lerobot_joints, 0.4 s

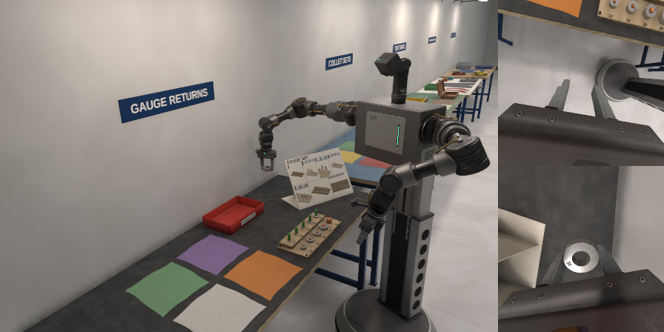R joints 50 89 -73 74 -68 6 45, 301 -735 172, 0 0 -100, 51 -86 0, 56. L joints 99 44 -123 111 -43 -2 85, 502 232 213, 12 -32 -94, -94 -35 0, 42. Torso joints 925. Base. Camera 1478 1082 985, -47 -81 -34, -86 51 -5
{"right_j1.pos": 49.5, "right_j2.pos": 88.8, "right_j3.pos": -72.7, "right_j4.pos": 73.9, "right_j5.pos": -67.6, "right_j6.pos": 5.6, "right_j7.pos": 45.3, "right_grip.pos": 51, "left_j1.pos": 98.8, "left_j2.pos": 43.5, "left_j3.pos": -122.6, "left_j4.pos": 111.3, "left_j5.pos": -43.2, "left_j6.pos": -1.5, "left_j7.pos": 84.6, "left_grip.pos": 38, "t1.pos": 925.3, "forward.pos": 0.0, "left.pos": 0.0, "turn_left.pos": 0.0}

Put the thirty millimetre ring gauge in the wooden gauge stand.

{"right_j1.pos": 61.8, "right_j2.pos": 80.7, "right_j3.pos": -76.5, "right_j4.pos": 74.8, "right_j5.pos": -75.2, "right_j6.pos": -0.5, "right_j7.pos": 48.0, "right_grip.pos": 45, "left_j1.pos": 98.7, "left_j2.pos": 43.7, "left_j3.pos": -122.6, "left_j4.pos": 111.3, "left_j5.pos": -43.1, "left_j6.pos": -1.5, "left_j7.pos": 84.4, "left_grip.pos": 38, "t1.pos": 925.7, "forward.pos": 0.0, "left.pos": 0.0, "turn_left.pos": 0.0}
